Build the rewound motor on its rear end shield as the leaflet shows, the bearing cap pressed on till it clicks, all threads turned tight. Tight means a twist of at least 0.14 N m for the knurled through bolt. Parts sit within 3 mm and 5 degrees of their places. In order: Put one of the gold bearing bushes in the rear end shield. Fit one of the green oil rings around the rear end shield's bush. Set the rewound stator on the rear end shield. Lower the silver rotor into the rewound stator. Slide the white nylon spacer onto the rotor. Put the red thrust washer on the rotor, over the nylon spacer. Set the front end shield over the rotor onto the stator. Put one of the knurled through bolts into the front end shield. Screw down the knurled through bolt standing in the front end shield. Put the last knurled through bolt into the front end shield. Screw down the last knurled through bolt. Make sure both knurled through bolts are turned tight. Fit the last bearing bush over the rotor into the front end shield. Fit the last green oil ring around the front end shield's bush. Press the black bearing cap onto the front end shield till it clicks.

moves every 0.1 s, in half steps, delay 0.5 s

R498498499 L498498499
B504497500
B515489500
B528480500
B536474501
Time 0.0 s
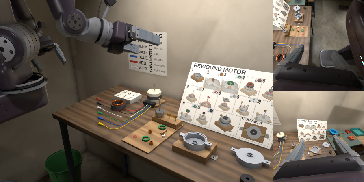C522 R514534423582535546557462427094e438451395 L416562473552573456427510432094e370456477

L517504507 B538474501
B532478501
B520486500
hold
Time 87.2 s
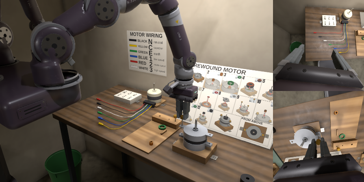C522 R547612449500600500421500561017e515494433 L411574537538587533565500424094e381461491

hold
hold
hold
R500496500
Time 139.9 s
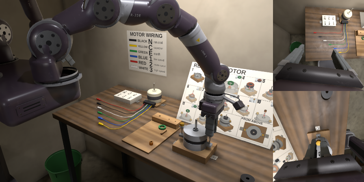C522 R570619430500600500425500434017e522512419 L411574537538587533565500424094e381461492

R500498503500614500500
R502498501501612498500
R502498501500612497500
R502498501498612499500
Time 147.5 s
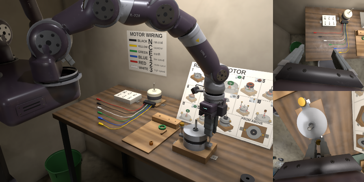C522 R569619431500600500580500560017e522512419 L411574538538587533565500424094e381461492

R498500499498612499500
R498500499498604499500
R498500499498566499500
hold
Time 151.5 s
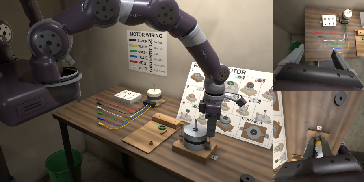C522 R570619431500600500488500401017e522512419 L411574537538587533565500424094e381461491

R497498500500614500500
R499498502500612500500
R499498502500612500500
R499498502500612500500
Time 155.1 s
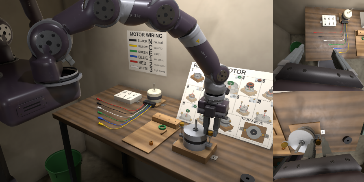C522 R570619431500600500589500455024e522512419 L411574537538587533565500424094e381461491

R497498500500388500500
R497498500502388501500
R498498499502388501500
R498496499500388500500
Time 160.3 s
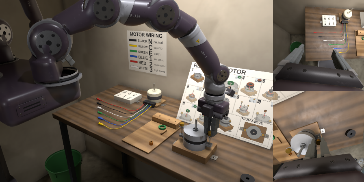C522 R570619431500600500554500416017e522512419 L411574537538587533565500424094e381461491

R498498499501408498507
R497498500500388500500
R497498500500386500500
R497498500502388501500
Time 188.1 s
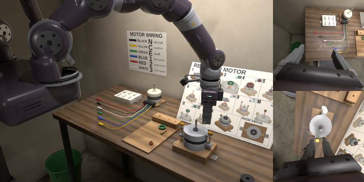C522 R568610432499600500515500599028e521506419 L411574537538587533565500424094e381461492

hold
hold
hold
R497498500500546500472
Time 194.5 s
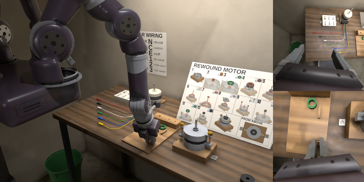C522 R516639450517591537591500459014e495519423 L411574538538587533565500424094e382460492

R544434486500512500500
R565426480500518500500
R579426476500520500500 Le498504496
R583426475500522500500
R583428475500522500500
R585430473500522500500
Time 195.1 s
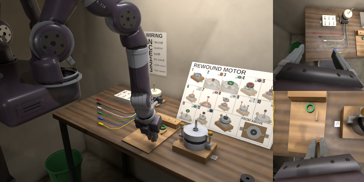C522 R521631448519591537589500454015e496511421 L411574538538587532565500424094e382460492

R583438475500522500500
R576446477500522500500
R558468482500516500500
R537488488498510499500
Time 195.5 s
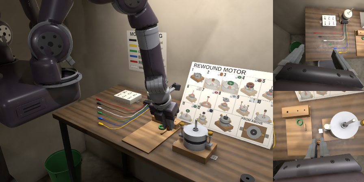C522 R536617444523591534582500443015e501500418 L411574537538587533565500424094e382461492

R518498495
hold
R498496499501500498500
hold
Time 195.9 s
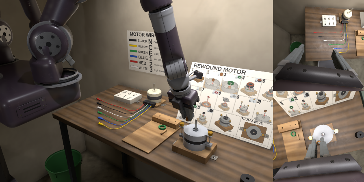C522 R553605438528591530571501430015e510489415 L411574537538587533565500424094e382461492

R497498500
hold
hold
R498498499
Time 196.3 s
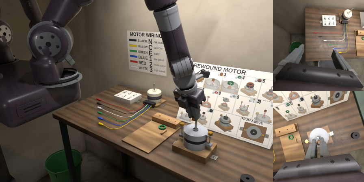C522 R556605437529591529570500428015e510489414 L411574537538587533565500424094e381461492

R502498501
R505498504
R506500508
R506500508
R508498507
R506500505
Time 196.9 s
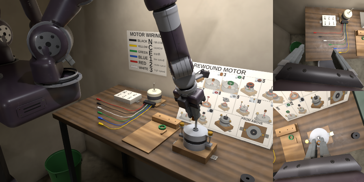C522 R556605437529591529570501429015e510489414 L411574538538587533565500424094e382461492

R506500505
R502504504
R499508502
R498508499
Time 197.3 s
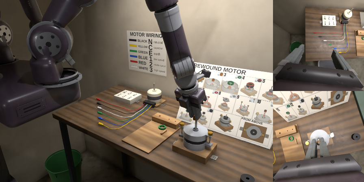C522 R558605439529591529570501428015e511490416 L411574537538587533565500424094e382461492

R498508499
R498508499
R498510499
R497510497
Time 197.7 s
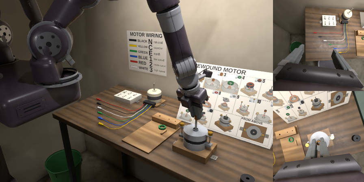C522 R559606440529591529570501428015e512491416 L411574537538587533565500424094e381461492

R498510499
R497508500
R497508500
R498508499
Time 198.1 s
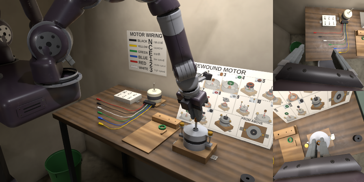C522 R559608440529591529570501428015e513493416 L411574537538587533565500424094e381461492

R498510499
R498510499
R498510499
R496510499
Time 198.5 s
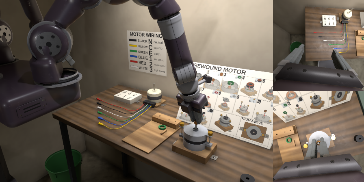C522 R559611440529591529570501428015e513496417 L411574537538587533565500424094e381461492

R498508499
R498508499
R497510500
R497510500
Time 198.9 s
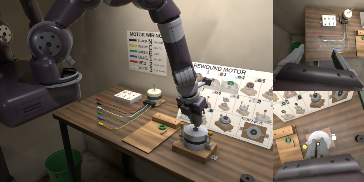C522 R559613440529591529570501429015e514498417 L411574537538587533565500424094e381461492

R498498499
hold
hold
hold
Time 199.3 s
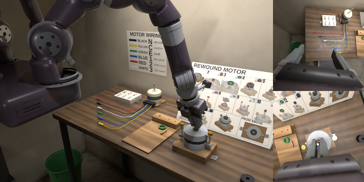C522 R559616440529591529570501429015e514501417 L411574537538587533565500424094e381461492

hold
hold
hold
hold
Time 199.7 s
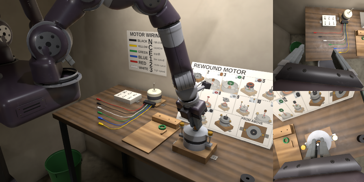C522 R559616440529591529570501429015e514501417 L411574538538587533565500424094e382461492

R500500500
hold
R498500499
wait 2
R500498497
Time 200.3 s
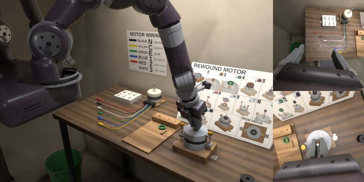C522 R559616440529591529570501429015e514501417 L411574537538587533565500424094e382461492

R501498498
R501502498
R500506500
R498506499
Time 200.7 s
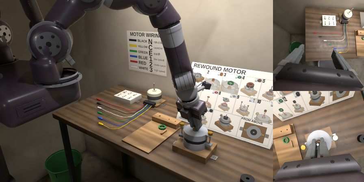C522 R559617440529591529570501429015e514501417 L411574538538587533565500424094e382461492

R498502499
hold
hold
R498498499
hold
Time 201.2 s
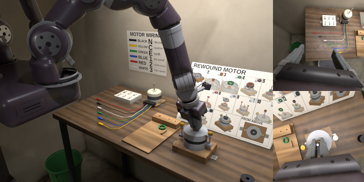C522 R559618440529591529570501428015e514502417 L411574538538587533565500424094e382461492

hold
hold
R498498499500500500510
R498498499500500500506
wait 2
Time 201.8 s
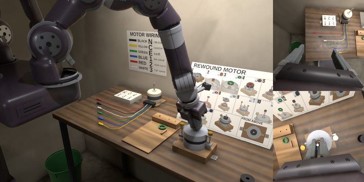C522 R559618440529591529570501428014e514502417 L411574538538587533565500424094e382461492

R497488500
R497464500
R493442505500500500532
R487432515500498500500
R478438526500496500500
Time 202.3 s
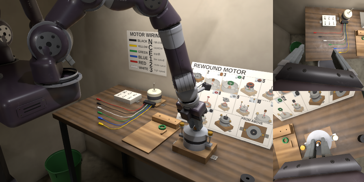C522 R559618440529591529570501428020e514502417 L411574537538587533565500424094e382461492

R467458538500492500500
R458484551501490498500
R448514566501488498500
R442536572503488500500
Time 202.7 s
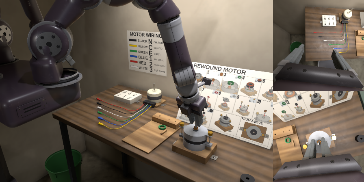C522 R559609441529591529570500428043e512492417 L411574537538587533565500424094e382461492

R441550571503488500500
R442560566503488497500
R445568563503488497500
R446572562503490500500
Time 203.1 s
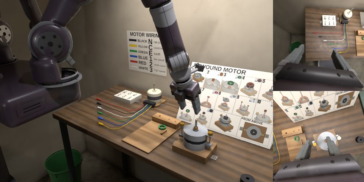C522 R553602449529591531573500432052e507488421 L411574537538587533565500424094e382461492

R451576558503490500500
R458574551504492498500
R468562536503494497500
R479544521501496498500
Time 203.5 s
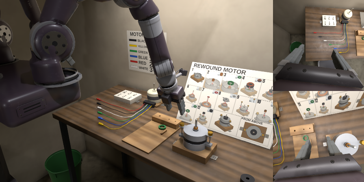C522 R540614466527590534580500440052e498502432 L411574538538587533565500424094e382461492

R491522508
R497506500
hold
hold
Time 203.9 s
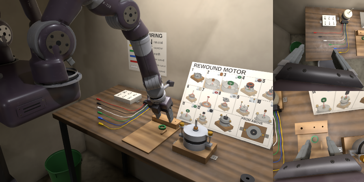C522 R531629478525590537583500444052e493515437 L411574538538587533565500424094e382461492

R498498499
R498498499500500500488
R500506500
R502516504
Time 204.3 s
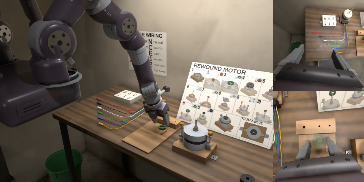C522 R529635481524589538584500446052e491521439 L411574538538587533565500424094e381461492

R505520507
R506518508
R503514505
R502506504
hold
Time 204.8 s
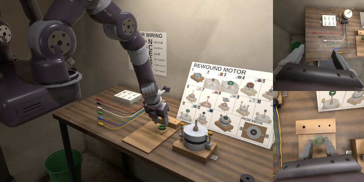C522 R529635481524589538584500446041e492522439 L411574538538587533565500424094e381461492

hold
R500498497500500500487
hold
R498500499
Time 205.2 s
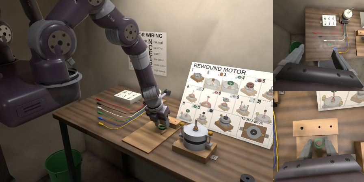C522 R530640483524589538584500446040e493526440 L411574538538587532565500424094e381461492

hold
hold
hold
R501472496
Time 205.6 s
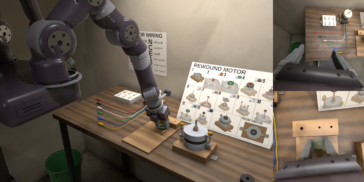C522 R530640483524589538584500446034e493526440 L411574538538587533565500424094e381461492

R505444491
R517424475500504500500
R530418457500508500500
R543420439500510500500
R551426430500510500500
R554432423500512500500
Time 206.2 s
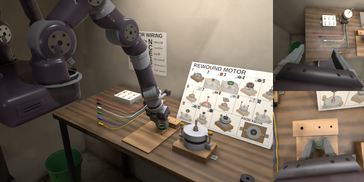C522 R531636483525589538584500446034e493521440 L411574538538587532565500424094e381461492

R557438420499514502500
R560442417499514502500
R560450417500514500500
R557462420500514500500
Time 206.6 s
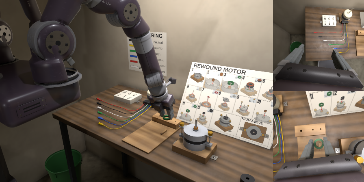C522 R537620472527589537581500441034e497505432 L410574538538587532565500424094e381461492

R550476427498512499500
R536502447498508499500
R521524470500506500500
R508542488
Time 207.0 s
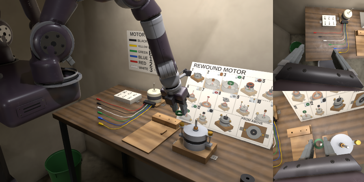C522 R550607455529589534575500434034e505493422 L411574538538587532565500424094e381461492

R501548496
R497534497498500499500
hold
hold
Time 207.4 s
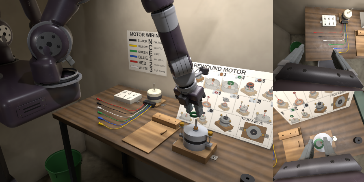C522 R559605442532589532570500429034e510493416 L411574537538587533565500424094e382461492

hold
hold
R497500500
R497502500
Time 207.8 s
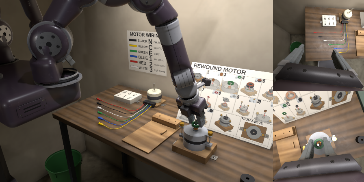C522 R560614441532590531570500428034e511500416 L411574538538587532565500424094e382461492

R497504500
R497508497
R497510497
R498510499
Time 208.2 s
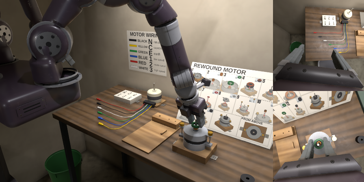C522 R560614441532589531570500428034e511500416 L411574537538587533565500424094e382461492

R499508502
R497508500
R498508499
R498506499
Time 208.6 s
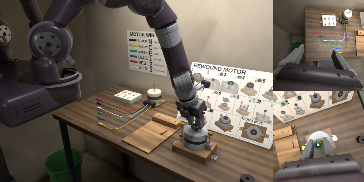C522 R559616441532590531570500428034e511502416 L411574537538587533565500424094e381461492

R498502499
hold
hold
R498500499500500500510
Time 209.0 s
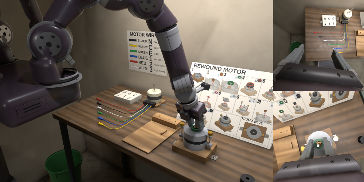C522 R560618441532589531570500428034e511504416 L411574537538587533565500424094e382461492

R498500499500500500505
hold
R498498499
R497482497
R500454497
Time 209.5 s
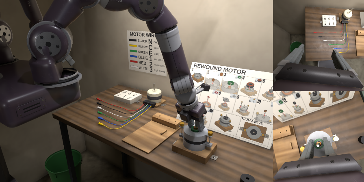C522 R560618441532589531570500428034e511504416 L411574538538587533565500424094e382461492

R505434491500502500521
R511426481501506498500
R520438465501510498500
R531462450501512498500
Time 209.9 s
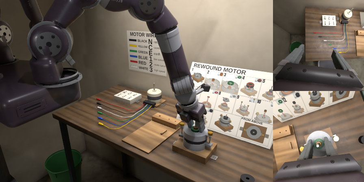C522 R560617441532589531570500428039e511504416 L411574537538587533565500424094e382461492

R541492435503516497500
R550520422504518495500
R554540414504520495500
R554552414502520494500
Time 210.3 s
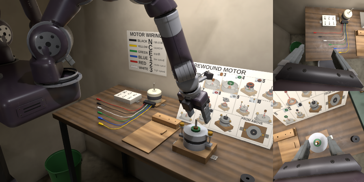C522 R562604437534589530567500425060e510491413 L411574538538587533565500424094e382461492

R551560420502520494500
R549566423502520494500
R546570426501520493500
R543574429500518494500
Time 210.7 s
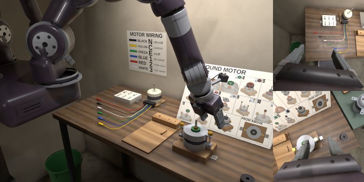C522 R571605423539587528558500419060e513493406 L411574538538587532565500424094e382461492

R537570439500516494500
R525560456501512496500
R515540473
R505518488
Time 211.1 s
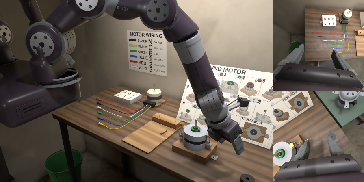C522 R583621404546585524544501410060e520513394 L411574537538587532565500424094e382461492

hold
R497496500498502499500
hold
hold
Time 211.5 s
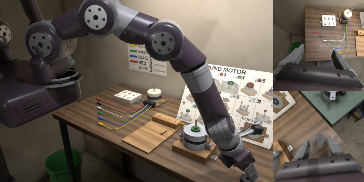C522 R589634394550584521537501407060e523528389 L411574537538587533565500424094e382461492

hold
R503510505500500500490
R508522509
R511526509
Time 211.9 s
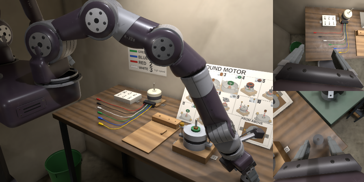C522 R589634394550584520536500407060e522528389 L411574537538587533565500424094e382461492

R510522506
R507514504
R504504501
hold
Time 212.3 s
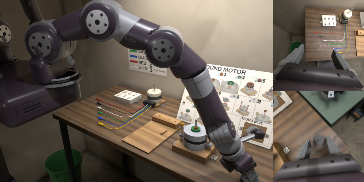C522 R590636395550584520536500407050e523529389 L411574537538587533565500424094e382461492

R498498499
R497498500500500500478
R497498500
hold
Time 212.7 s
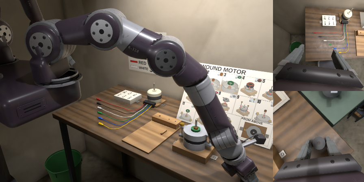C522 R593641396550584520536500407050e524536391 L411574537538587533565500424094e382461492

R498498499
hold
hold
R495474503
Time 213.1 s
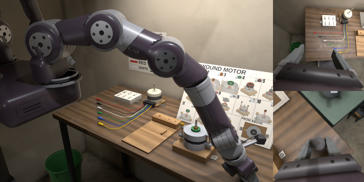C522 R593641396550584520536500407041e524536391 L411574537538587533565500424094e382461492

R489450509498498499500
R478430526500492500500
R466424542500488500500e494416519
R455424554502486501500
R450428563502484501500
R446434567502482501500
